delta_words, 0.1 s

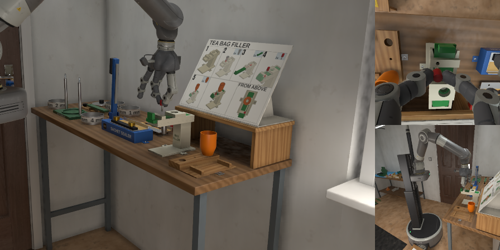R -80 267 1455, -5 100 6, -64 -8 77, 10, tips 0 -17 175, 30 95 176, 0 16 177, -30 95 176. Base. Camera 474, 1 24 97, 100 -3 0

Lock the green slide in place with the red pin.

R left 5 down 6 away 4 tipaway 0 close 10t500513495i500500500m500480491r500500500 B500500500
